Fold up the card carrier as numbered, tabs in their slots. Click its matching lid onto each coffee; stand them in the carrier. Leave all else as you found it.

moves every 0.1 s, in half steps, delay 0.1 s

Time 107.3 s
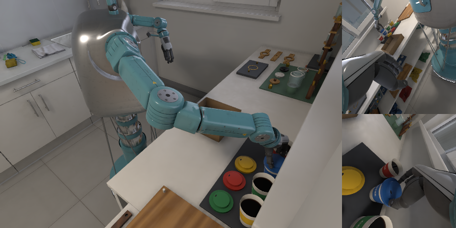C539 R584657374516597480581498559038t513510624i516581626m506545562e490589368 L484646568500600500456500590029t515475624i521431625m504431625e413594621

Rt500498500i500502500
Rt500497500i500504500
Rt501498500m500499502
Rt502499500m500499507
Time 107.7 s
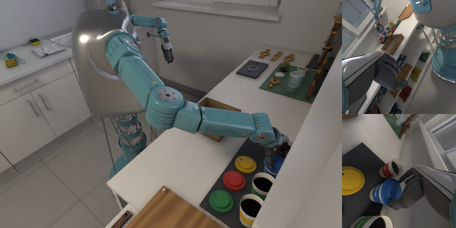C539 R584657374516597480581498559042t513508624i516585626m506545562e490589368 L484646568500600500456500590029t515475624i521431625m504431625e413594621

R500500500m500499509
Rm500499507e496512501
Rt501500500m500500505
Ri499501500e496520501
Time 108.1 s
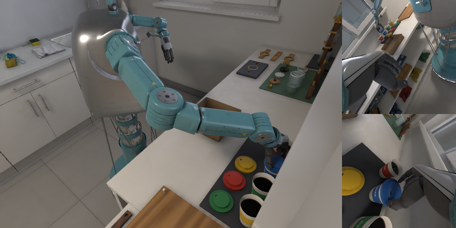C539 R584657374516597480581498559042t515507624i516586625m506543571e490590368 L484646568500600500456500590029t515475624i521431625m504431625e413594621

Rm500500502e493526503
Re491530504
Re495526505
Re495528507
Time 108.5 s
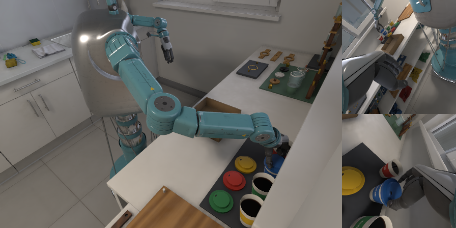C539 R584657374516597480581498559043t515507624i515586626m506543574e489595369 L484646568500600500456500590029t515475624i521431625m504431625e413594621

Re496532509
Re496536511
Re497538514
hold
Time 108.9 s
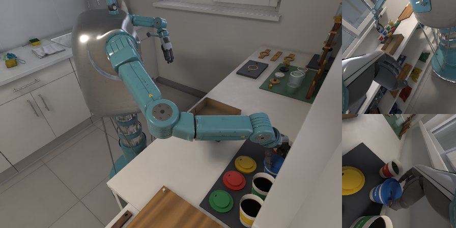C539 R584657374516597480581498559043t515507624i515586626m506543574e488601371 L484646568500600500456500590029t515475624i521431625m504431625e413594621

Re499514506
hold
hold
hold
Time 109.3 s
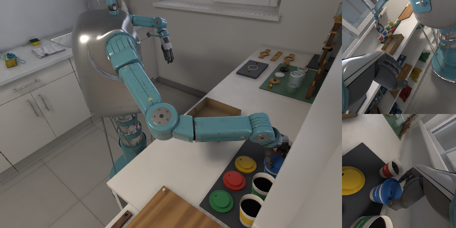C539 R584657374516597480581498559043t515507624i515586626m506543574e487605372 L484646568500600500456500590029t515475624i521431625m504431625e413594621

R500488500t500498500i500502500
R495476503500502500500
R472480521500508500500
R443494542500514500500
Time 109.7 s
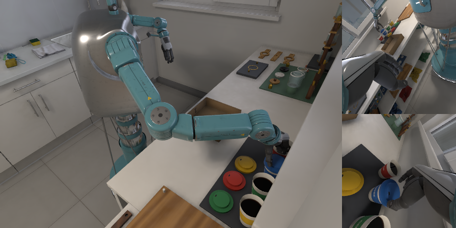C539 R583654375516597480582498558045t515506624i515588626m506543574e487604371 L485646568500600500456500590029t515475624i521431625m504431625e413594621

R428500555500518500500
R429504560500518500500e453454469
R441524554502514500500e466494487
R454548538502512500500e470526498
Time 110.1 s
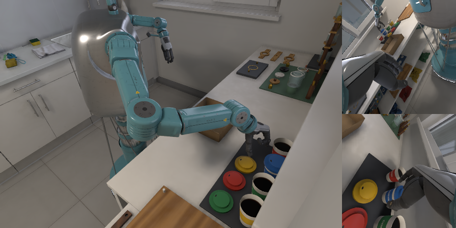C539 R569654386514596477588499547045t515505624i515588626m506543574e476594363 L484646568500600500456500590029t515475624i521431625m504431625e413594621

R474572519e484550511
R490580508502502502500
R500554502
hold
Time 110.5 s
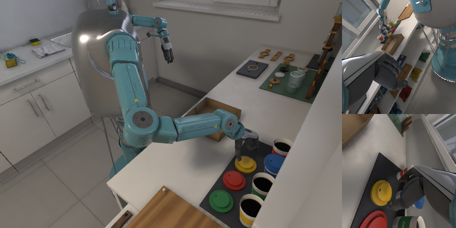C539 R564668390512597477590499544045t515505624i515588626m506543574e472602364 L484646568500600500456500590029t515475624i521431625m504431625e413594621

R498502500
hold
hold
R500526500
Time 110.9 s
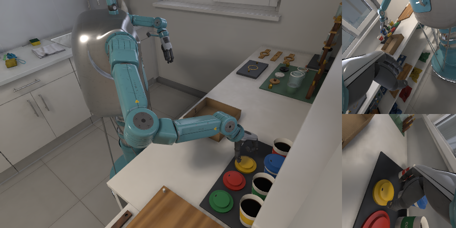C539 R564669390512597477590499544045t515505624i515588626m506543574e472604365 L484646568500600500456500590029t515475624i521431625m504431625e413594621

R500550502
R500550502
R502532500
R500514500
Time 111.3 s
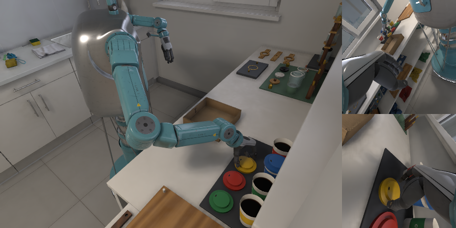C539 R564678390512597478590499544045t515505624i515588626m506543574e472609368 L485646568500600500456500590029t515475624i521431625m504431625e413594621

R500504500
hold
Rt500503500i500498500
Rt500509500i500492500
Rt500502500i500498500
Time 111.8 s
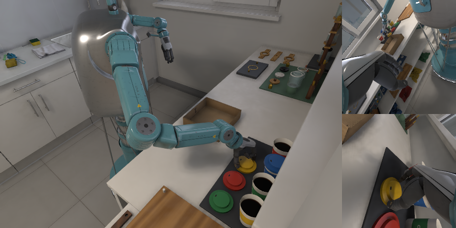C539 R564679390512597477590499544043t515507624i515587626m506543574e472610368 L484646568500600500456500590029t515475624i521431625m504431625e413594621

Rt501505500i501496500m500500499
Rt501509500i501492500m500500497
Rt501512499i501489499
Rm500500497
